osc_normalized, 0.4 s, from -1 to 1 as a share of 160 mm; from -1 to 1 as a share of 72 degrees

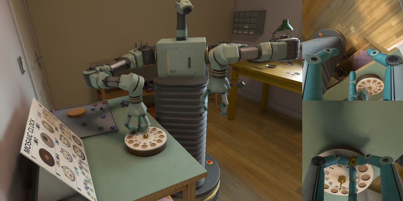R 456 -169 841, -1 0 -100, -60 80 1, 22, tips 0 -19 132, 16 9 132, -16 10 132. L 411 188 946, 0 0 -100, 90 44 0, 80, tips 0 48 147, 42 -24 147, -41 -24 146. Base. Camera 1308 112 1368, -89 -22 -39, -21 97 -6

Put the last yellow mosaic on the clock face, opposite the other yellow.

[-0.004, 0.000, 0.027, 0.000, 0.000, 0.000, 0.67, 0.000, 0.002, -0.001, -0.008, -0.009, -0.006, 0.005, -0.002, -0.009, -0.003, -0.001, 0.002, 0.000, 0.000, 0.000, -0.12, 0.000, 0.000, 0.000, 0.000, 0.000, 0.000, 0.000, 0.000, 0.000, 0.000, 0.000, 0.000]
